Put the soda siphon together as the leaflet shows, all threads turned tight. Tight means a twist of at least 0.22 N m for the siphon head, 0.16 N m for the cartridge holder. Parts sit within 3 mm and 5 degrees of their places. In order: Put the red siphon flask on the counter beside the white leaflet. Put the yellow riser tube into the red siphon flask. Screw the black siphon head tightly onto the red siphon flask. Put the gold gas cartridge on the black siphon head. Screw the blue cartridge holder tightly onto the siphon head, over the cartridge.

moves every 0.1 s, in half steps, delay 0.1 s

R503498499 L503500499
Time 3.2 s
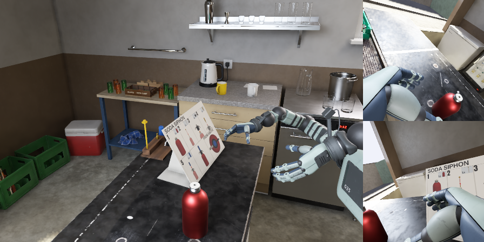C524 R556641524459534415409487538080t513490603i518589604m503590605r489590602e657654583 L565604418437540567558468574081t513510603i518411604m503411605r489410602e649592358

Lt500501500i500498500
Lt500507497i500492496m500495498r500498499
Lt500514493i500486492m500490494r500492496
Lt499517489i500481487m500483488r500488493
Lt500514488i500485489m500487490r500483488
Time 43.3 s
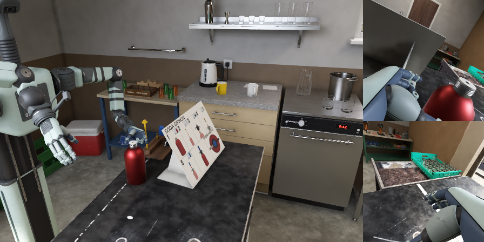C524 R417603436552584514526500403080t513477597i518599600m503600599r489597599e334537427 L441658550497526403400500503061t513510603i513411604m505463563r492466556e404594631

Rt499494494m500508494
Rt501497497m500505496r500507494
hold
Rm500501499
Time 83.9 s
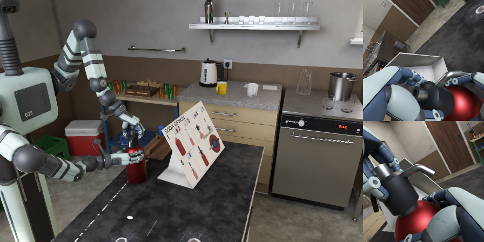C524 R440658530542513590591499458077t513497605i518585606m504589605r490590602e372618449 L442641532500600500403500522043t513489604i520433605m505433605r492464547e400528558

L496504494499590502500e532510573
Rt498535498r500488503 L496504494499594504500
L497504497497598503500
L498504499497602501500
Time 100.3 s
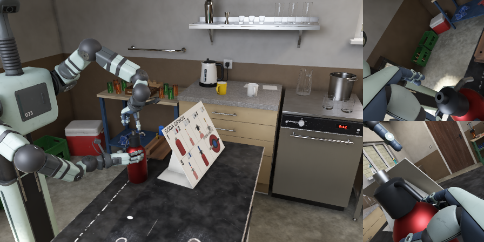C524 R440658530541513590591499458073t513500605i519583606m505588605r490589603e372618450 L442628532500600500573500431081t512508604i520412605m505413605r491466555e407546536

hold
Rt496532497m499491500 Li499500500m500501500
Li497499500m499515498
Lt500501500i495498500m499539486
Lt500502499i494499499m500546466
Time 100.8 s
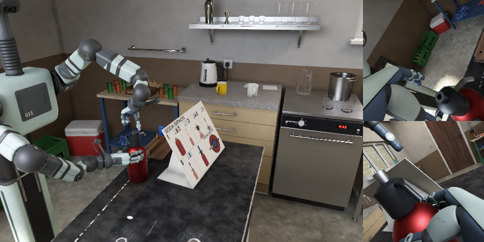C524 R440658530542513590591499458072t513500605i519583606m505588605r490589603e372618450 L442628532500600500573500431079t512509604i518412605m505423604r491466555e407546536

Lm501532462
Lm501513473
hold
Lm500501496
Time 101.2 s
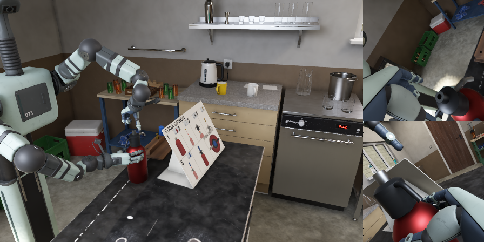C524 R440658530541513590591499458072t513500605i519583606m505588605r490589603e372618450 L442628532500600500573500431059t512510603i513414605m505463565r491466555e407546536

Lm500500498
hold
Rt497532498m499491501
hold
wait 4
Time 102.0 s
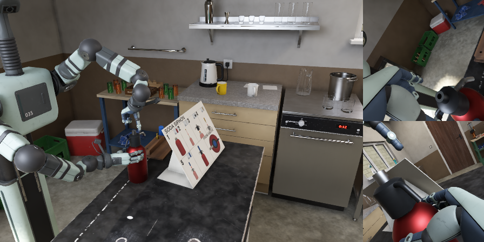C524 R440658530541513590591499458072t513500605i519583606m504588605r490588603e372618450 L442628532500600500573500431060t512511603i513414605m505464563r491466555e407546536

hold
hold
hold
Rt498532498
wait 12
R497504497t498521500i498495501m499494501r500493502 L499500508500482500500t500492502i499503501
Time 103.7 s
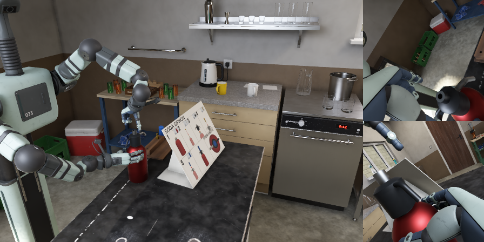C524 R440658530542513590591499458072t514501606i519583606m504588605r490588603e372618450 L442628532500600500573500431060t512511603i513413604m505464563r491466555e407546536

R497500497t499505500i500499500m500499500r500498500 L500500517500462500500t500488502i499506501
Rt500499500i500501500m500501500r500501500 L502498527500444500500t501486501i500509500
Rr500501499 L504498534500430500500t500487500i500510500
Rt500500501i500502499m500502500r500502499 L502498537500420500500t500489500i500510500
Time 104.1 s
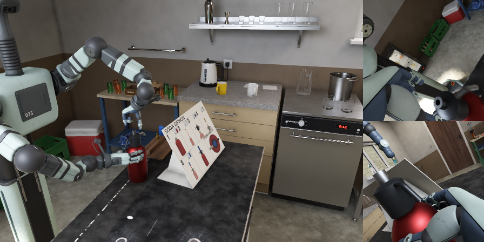C524 R440658530542513590591500458075t514498605i519582606m504588605r490589603e372618449 L443628536500600500591500457043t513498605i513421605m505464563r491466555e413544551

Ri500502500r500502499 L501498537501416498500t500490500i500510500
Rt499499500i500505498m500504498r500504498 L501500537500418500500t500494500i500511500
R497498501t499490497i499514494m500507497r500508496 L501498537500418500500t500496500i500506500
R500498506t498482493i499514493m499509495r500510494 L502498537500418500500i500504500e493488594
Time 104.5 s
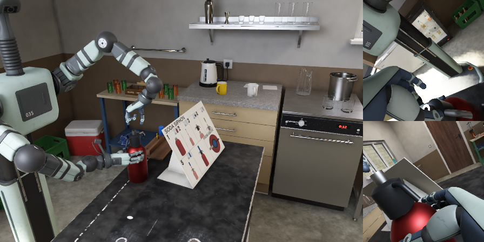C524 R440658530542514590591500458080t514496605i519586605m504592604r490592601e372618449 L444629544500600500598500518026t513487605i512434605m505464563r491466555e416541571

R502498512t499484492i499514492m499510493r500508495 L503498536503420499500t500498500i500503500e485486588
R504500512t500489494i500508495m499506495r499508495 L501500535502418501500t500499500e478488584
R502500512i500503498m500503498r499504497 L501498535500418500500t501492499i501510499m500500498r500500499
Rt498498498r500501499 L501498535501418498500t500498500i500501500m500499500r500500501
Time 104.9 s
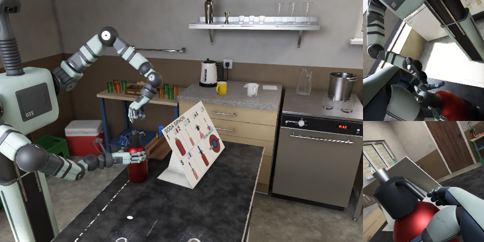C524 R442658532542514590591500458080t513479598i518601597m503602597r490603594e372618451 L446629552499600500569501572022t513485605i513437605m505464562r491466555e411538590

R497498501t498499499 L502500533501420498500m500500501
Rt500500499r500498501 L502502533502418501500m500500501r500500501
L502502533502418501500
L503504536501418498500
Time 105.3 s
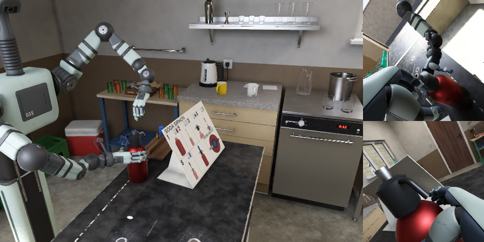C524 R442658533542514590591500458080t512478597i518601597m504602598r490602594e373618452 L447629560499600500515500599020t513483605i513438605m505463563r491466556e402534603

L503506536501420498500
L503510536502418501500e472478500
L504510534502418501500e488468459
L504510534503418499500e502466428
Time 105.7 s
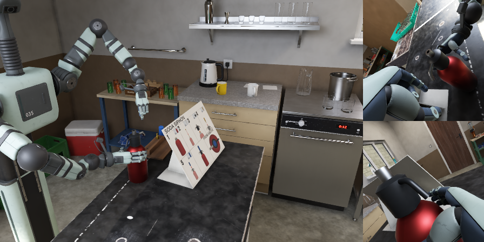C524 R442658533542514590591500458080t513478596i518601597m504602598r489602595e373618452 L448631568499600500455500589020t513483605i513438605m505463562r491466556e395529603

L504512534503418499500e508474424
L504512534501418498500e507484443
L503514536501418498500
L502514537500418500500
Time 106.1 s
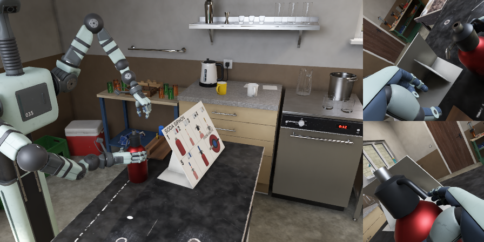C524 R442658533542514590591500458080t513478596i518601597m504602598r489602595e373618452 L450634575500600500412500547020t513483605i513438605m505463562r491466556e396524590

L502514537502418501500
L505512536503416499500
L504512534503416499500
L503512536501416498500
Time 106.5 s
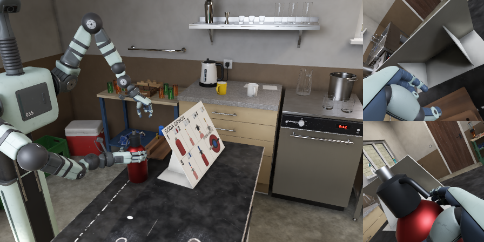C524 R442658533542514590591500458080t513478596i518601597m504602598r489602595e373618452 L451637584500600500401500488020t513483605i513438605m505463562r491466556e400525572

L502514539499416497500
L500522549494418493500
L493532562487422484500
L483546575477436472500
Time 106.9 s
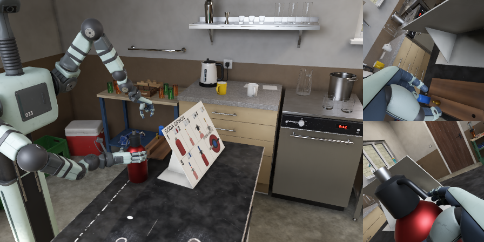C524 R442658533542514590591500458080t513478596i518601597m504602598r489602595e373618452 L452641593503600497425501434020t513483605i513438605m505463562r491466556e406532561

L478556584470454460500
L472562583469472453500
L471560579471482452500
L474552565476488456500
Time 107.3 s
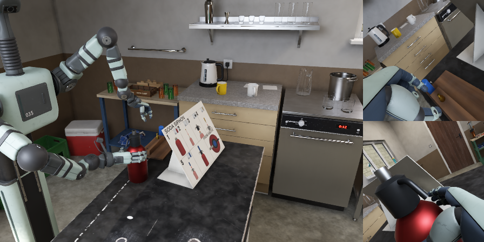C524 R442658533542514590591500458080t513478596i518601597m504602598r489602595e373618452 L449654610534592481449501414020t513483605i513438605m505463562r491466556e417545588

L480540550482490465500e488578646
L484534541484492470500e474586632
L488534536486492471500e465602622
L495546528485492468500e455630614
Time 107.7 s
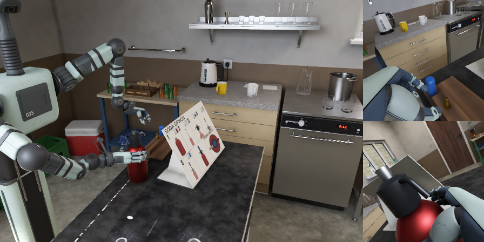C524 R442658533542514590591500458080t513478596i518601597m504602598r489602595e372618451 L446663621557577473456501410020t513483605i513438605m505463562r491466556e413563617

L505558519483494467500e426642613
Re501500503 L510552513487494473500e403622599
L512536503493496480500
L513524494497498486500
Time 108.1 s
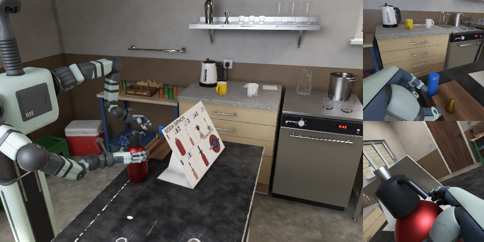C524 R442658533542514590591500458080t513478596i518601597m504602598r489602595e373618451 L448674625572562469461499408020t513483605i513438605m505463562r491466556e395589638

L513526494497496486500e362602545
L516532491495496485500e389608514
L511530487495500490500e438580495
L503514493
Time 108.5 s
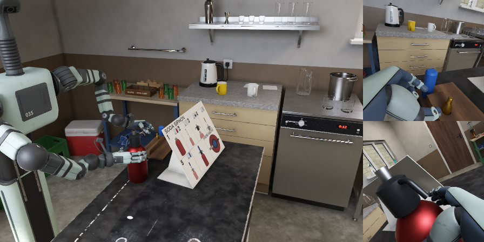C524 R441658533542514590591500458080t513478596i518601597m504602598r489602595e373618451 L451681624579554470464501407020t513483605i513438605m505463562r491466556e372609643

hold
hold
L496498499
hold
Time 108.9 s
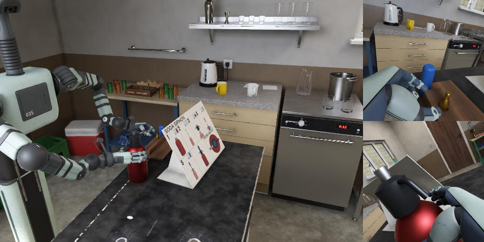C524 R442658533542514590591500458080t513478596i518601597m504602598r489602595e373618452 L451682624579553469463501407020t513483605i513438605m505463562r491466556e372609643

Rt500501502i500497502m500498502r500499501 L501500498
R497498501t500504503i500494503m500495503r500496503 L511504494
R499500504t500505503i500494504m500494504r500496503 L520510486
Ri500495503m500494503r500495503 L525516486
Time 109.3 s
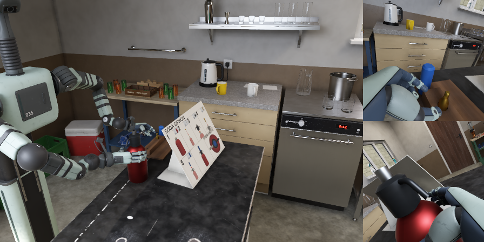C524 R442658533542514590591500458080t513480598i518597599m504599600r490600597e373618452 L453683623579553469463501407020t513483605i513438605m505463562r491466556e371612642

Ri500496503m500495503r500495503 L524516488
R496498499i500494503m500495503r500495503 L517512489
Rt500501501i500494503m500495503r500495503 L511508494
Rt500503502i500494503m500495502r500495502
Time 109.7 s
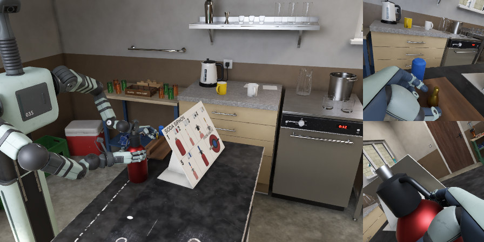C524 R442659534542514590591500458080t513483600i518591603m504593604r490594600e373618452 L458686620579553469463500407020t513483605i513438605m505463562r491466556e371618640

Rt500504502m500499500r500499500
Rt500506503i500497501r500501500
Rt500506502
Rt500505502
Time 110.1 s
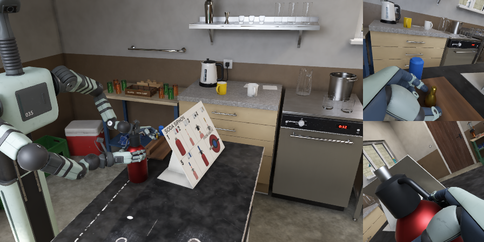C524 R442658533542514590591500458080t513488603i518588605m504592604r490593601e373618452 L458686620579553469463501407020t513483605i513438605m505463562r491466556e371618640

Rt500504501 Lt499500500
Ri500498500
Rt500505501 Li499499500
Rt500507500 Lt498500500
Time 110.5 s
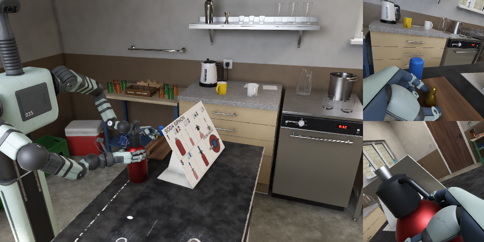C524 R442658533542514590591500458080t513493604i518587605m504592604r490594601e373618452 L458686620579553469463501407020t513483605i513438605m505463562r491466556e371618640

Rt500506500
Rt500504501i499494502m500498501r500497501 Lt498499500i499500500
Rt500516502i499487503m500493501r500495501 L499502497t499496500i500504500
Rt501529501i499480503m500490501r500493502 L500506496t500494500i500505500
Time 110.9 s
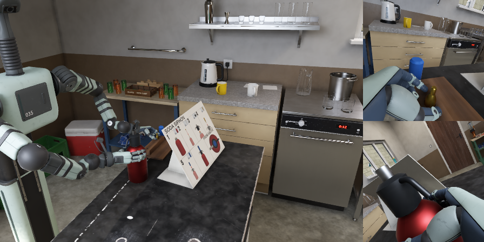C524 R442658534542514590591500458080t513495604i518586605m504592605r489593601e373618452 L459686620579553469463501407020t513483605i513438605m505463562r491466556e371618639

Rt501535499i499479502m500490501 Li500506500
Rt501535499m500490501 L496506499499500502500t499495500i500506500
Ri498482501 Lt499495500i500506500
Lt499495500i500507500
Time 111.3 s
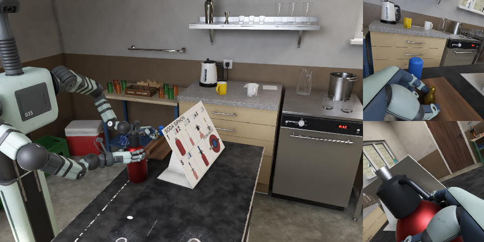C524 R441658534542514590591500458076t513497605i519582606m504589605r489592601e373618452 L459686620579553469464501407013t514478605i513442606m505464562r491466556e371618639

Ri498483501 Lt499500499i500508499
Li500509499
Li500509499
Li500508499
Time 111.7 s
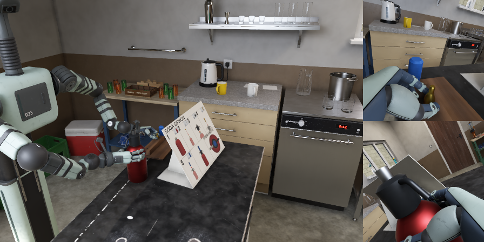C524 R441658534542514590591500458076t514497605i519582606m503589605r489592601e373618452 L459686620579553469464501407009t514477604i514448606m505464562r491466556e371618639

Lt499501500i500508499
hold
Rt499534498r502494501 Lt499495499i500507497r500500499
Lt500490498i501510496m500500497r500500497
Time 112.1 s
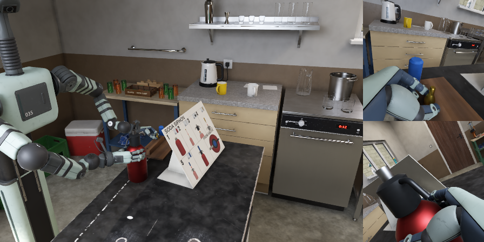C524 R441658534541514590591500458076t514497605i519582606m503590605r489592601e373618452 L459686620579553469464500407009t514479604i514452607m505464562r491466556e371618639

Lt500488497i501511495r500500498
Ri497483501r502496501 L495502496t500495499i501504499m500500499r501500500
L494500498t500501500i500499501m500500502r500500502
L494500498t500502500i500499501
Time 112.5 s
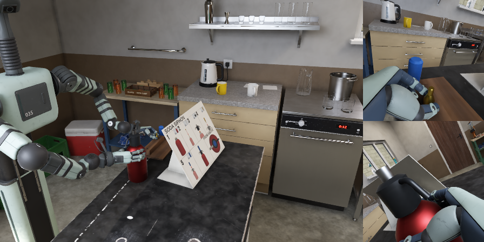C524 R441658534541513590591500458076t514497605i519582606m503590605r490592601e373618452 L459686620579553469463500407007t514477604i514452606m505463560r492466554e371618639

Lt500503500i500499500
L493500497i500498500
L489498496t500503500i500497500
Lt500506500i499493499
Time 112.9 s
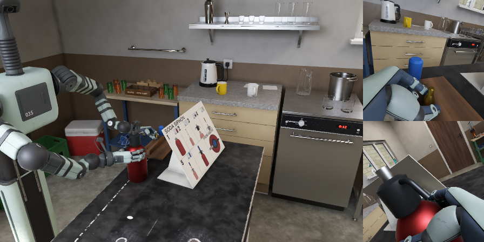C524 R441658534541513590591500458076t513497605i519582605m503590605r490592601e373618452 L458686620579553469463500407011t514480604i514450607m505463562r491466556e371618640

Li499490498
Lt499503500i498489497
Lt499500500i498490498
Lt499498500i499493499
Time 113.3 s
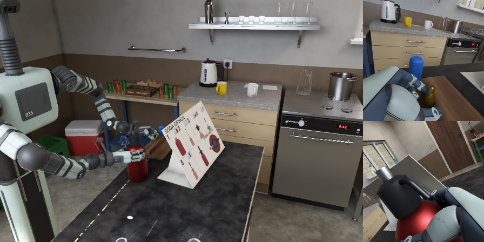C524 R441658534541513590591500458076t513497605i519582605m503590605r490592601e373618452 L458686620579553469463500407021t513485604i513440604m505463562r491466556e371618640

Li500497501
Lt500494499i501504501m500500499r500500499
L497498497m500500497r500500497
hold
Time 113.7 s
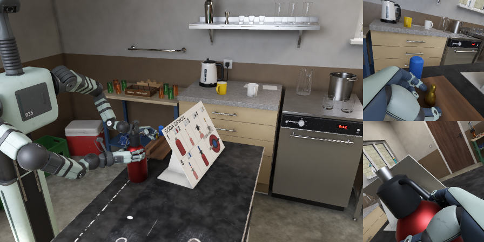C524 R441658534541513590591500458076t513497605i519582605m503590605r490592601e373618452 L458686620579553469463500407018t513481604i513438605m505463562r491466555e371618640

L499498497t500497500i500503500m500500497
Lt500503501i500498501m500501500
Rm502490501r500495502 Lt500502501i500500501m500500503r500500503
Lt500499500i500502500r500500502
Lt500493499i500508499m500499500r500499500
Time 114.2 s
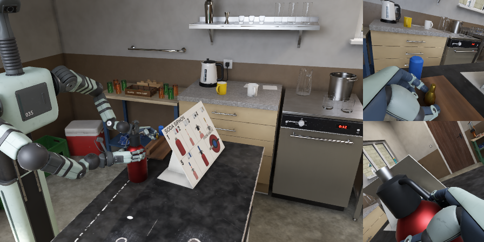C524 R441658534541513590591500458076t513497605i519582605m504590605r490592601e373618452 L458686619579553469463500407016t513481604i513440605m505464561r491466554e371618640

Rr501494502 Li500507499m500500497r500500497
Lt500494499i500506499
Lt499503501i499499501m500500503r500501502
Lt500503501i500498501
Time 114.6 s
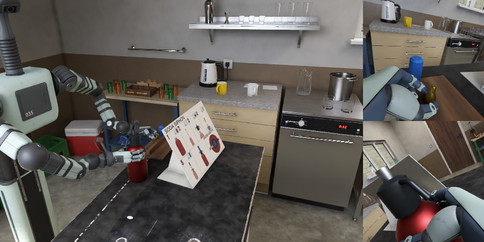C524 R441658534541513590591500458076t513497605i519582605m505589605r490592601e373618452 L458686619579553469463500407007t513475603i513446605m505464559r491466552e371618640

Lt500498500i500503500m500500502r500500502
L498494499t500495499i500505499m500500498r500499498
L498478499r500500497
L500460496498500499500m500500497
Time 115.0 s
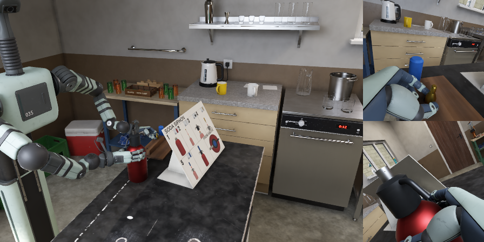C524 R442658534541514590591500458076t513497605i519582605m505589605r490592602e373618452 L458686620579553469463500407007t513475604i513447605m505464561r491466554e372616640

L501446492495500502500i501504499m500500497r500500498
Rm499491501r501493502 L505444487490500505500
L508456480485500505500t501496500m500500498
L511472472483500506500r500499499e522452504
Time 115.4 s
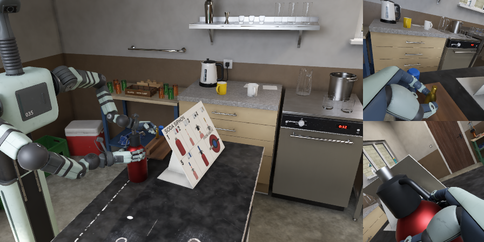C524 R441658534541513590591500458076t513497605i519582605m504589605r490592602e373618452 L459675618578553466463494407007t512475604i513447605m506464557r491466551e381600643

L511476472483500506500e484484509
L508472480484500507500e456502513
L510470480484500507500e457504511
L514466475480502507500e469502507
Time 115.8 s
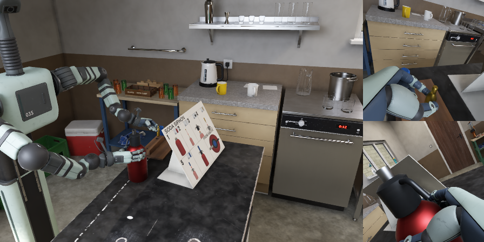C524 R441658534541513590591500458076t514497605i519582605m504589605r490591602e373618452 L461670612575553459464480409006t513474604i513447605m506463557r491465550e374599645

L518458466474504511500e481492505
L522450459468504515500t500495499i500505499e497486503
L525442454462506521500e513482501
L529436447455510527500r500500499
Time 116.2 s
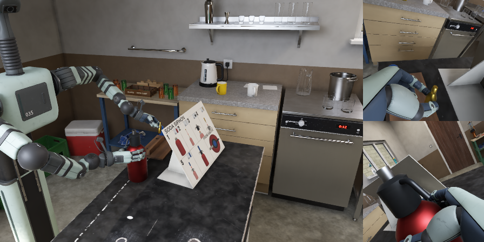C524 R441658534541513590591500458076t514497605i519582605m504589605r490591602e373618452 L465661604569549447465458416006t513474605i513447605m506464557r491465550e373596646

R499504497 L533426442446514533500t501493498i501507498m500499499
R499506497 L532424440443514536500t501492498i501508498m500499498r500499499
R498506495499500502500 L532426440443514536500t501491497i501509497r500499498
L534424436443514536500t501491497m500500498
